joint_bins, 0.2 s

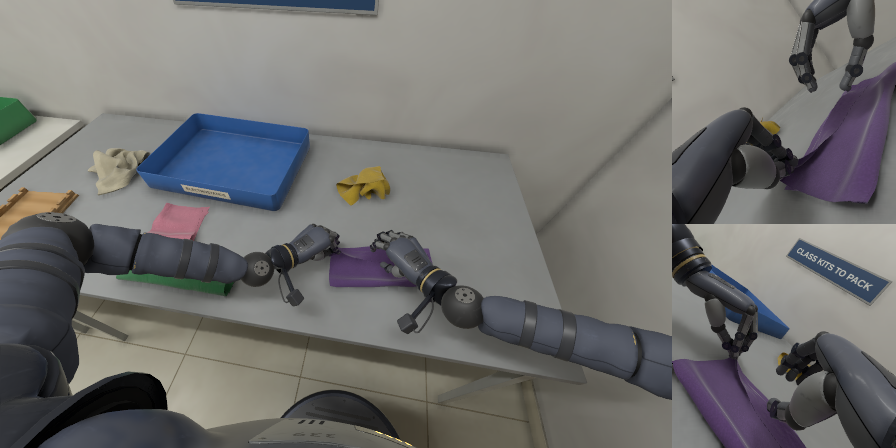R joints 47 47 -92 114 -36 -30 94, 477 -33 78, 43 39 -81, 60 54 59, 30, tips 15 24 124, 21 69 125, 4 69 125, -13 70 122, -28 71 109. L joints 59 48 -109 104 -61 -30 129, 504 81 36, 43 -40 -81, -61 53 -59, 0, tips 13 -43 124, 22 -46 124, 4 -49 126, -13 -47 121, -28 -49 109. Torso joints 788. Base. Head 10 52. Camera 124 13 642, 60 11 -79, 17 -98 0

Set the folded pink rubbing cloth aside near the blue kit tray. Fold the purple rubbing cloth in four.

128 128 128 128 128 128 128 80 128 128 128 128 128 128 128 128 128 128 128 128 128 128 128 142 129 122 134 161 135 110 0 128 128 128 128 128 128 128 128 128 128 128 128 128 128 128 128 128 128 128 128 128
